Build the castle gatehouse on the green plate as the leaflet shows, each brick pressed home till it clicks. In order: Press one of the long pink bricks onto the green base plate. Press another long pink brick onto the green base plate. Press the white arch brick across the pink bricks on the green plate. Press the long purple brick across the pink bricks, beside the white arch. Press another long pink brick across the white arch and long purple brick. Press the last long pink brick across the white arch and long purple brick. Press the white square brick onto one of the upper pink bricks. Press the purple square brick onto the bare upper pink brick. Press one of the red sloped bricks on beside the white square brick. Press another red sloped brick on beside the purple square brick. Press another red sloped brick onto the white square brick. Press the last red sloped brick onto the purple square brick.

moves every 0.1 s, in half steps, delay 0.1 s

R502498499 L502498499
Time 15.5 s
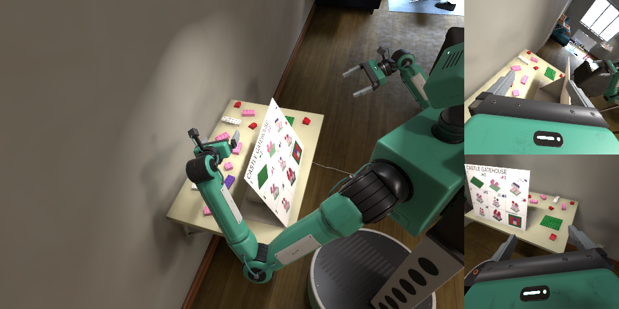C548 R604705519410544492485487598110e712747496 L474689440521535591595469490110e500744348

R502496499 L502496499
R502492499e498492501 L502490499e498492501
R502484499e499484498 L503482498e500484500
R503474498e499476498 L503474498e501476502
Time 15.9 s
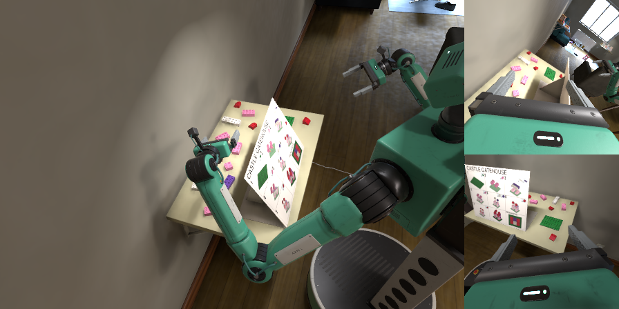C548 R604704519410544492485487598110e712746496 L474687440521535591595469490110e500743349

R503466498e499468498 L503468498e501468502
R502460499e500462500 L502460499e500460500
R502454499e498456501 L502452499e498454501
R502448499e496452505 L502446499e494450502
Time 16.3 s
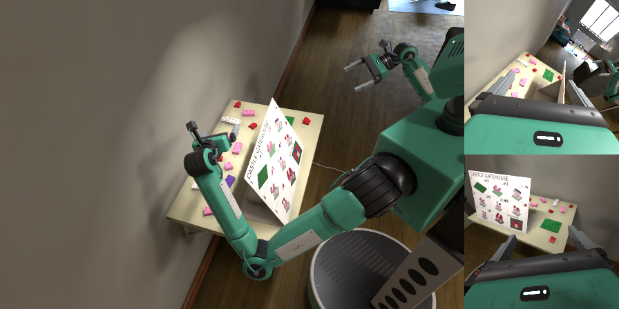C548 R604696519410544492485487598110e712739496 L474680440521535591595469490110e500737348

R502444499e496450508 L502442499e492448503
R502446499e498452507 L502448499e494452502
R503452498e497456502 L502454499e498456501
R503456498e499458498 L503456498e501458502
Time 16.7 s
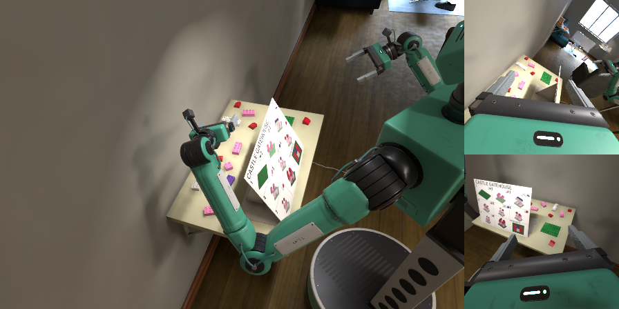C548 R604685519410544492485487598110e712729497 L474669440521535591595469490110e499726349

R502456499e499458498 L503454498e501456502
R503456500e500456500 L504454499e501456502
R503454500e498456501 L503454500e498456501
R502456499e498458501 L502456499e500458500
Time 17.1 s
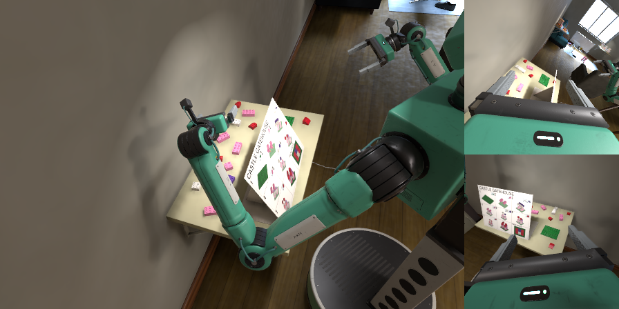C548 R604676519410544492485487598110e712720497 L474660440521535591595469490110e499717349

R502458499e499460498 L502458499e501458502
R503456498e499458498 L502456499e501458502
R503456498e500456500 L503456498e501456502
R502454499e498456501 L503454498e498456501
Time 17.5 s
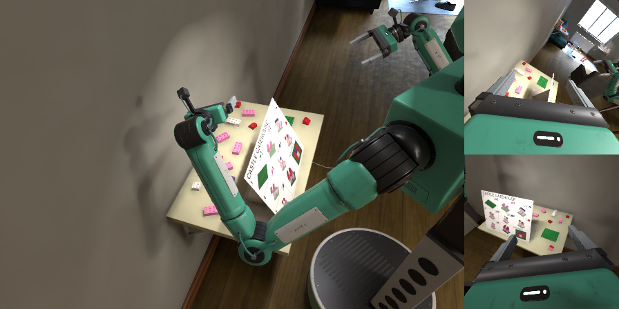C548 R604667519410544492485487598110e712711497 L474651440521535591595469490110e499708349

R502456499e498458501 L503454498e498456501
R502456499e497458500 L502456499e498458501
R503456498e498458501 L502456499e498456501
R503456498e498458501 L502456499e500458503
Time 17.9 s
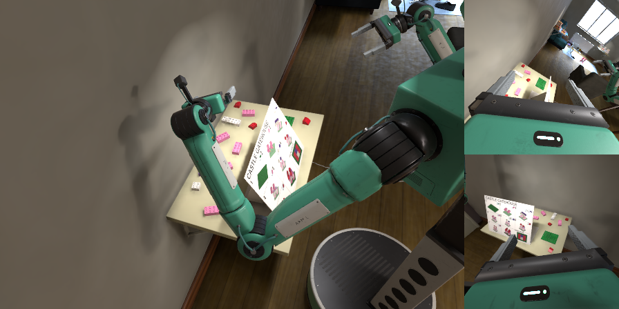C548 R604658519410544492485487598110e712702497 L474642440521535591595469490110e499699349

R502456499e498458501 L503454498e498456501
R502458499e497458500 L503456498e501458502
R502456499e497458500 L502456499e501458502
R503456498e500458500 L502456499e500458503
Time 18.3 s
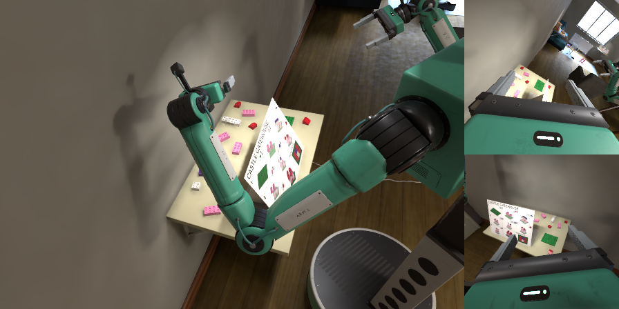C548 R604649519410544492485487598110e712693497 L474633440521535591595469490110e499690349

R503456498e498458501 L503456498e498458501
R502458499e498460501 L503456498e498458501
R502456499e497458502 L503456498e498458501
R503458500e498460501 L502458499e501458502
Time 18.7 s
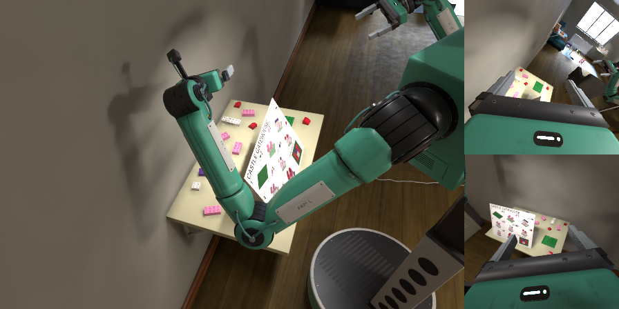C548 R604640519410544492485487598110e712684497 L474624440521535591595469490110e499681349

R504458499e500458500 L502458499e501458502
R503456498e498458501 L502454499e498456501
R503456498e498458501 L504456499e498458501
R502458499e497460500 L504460499e501460502
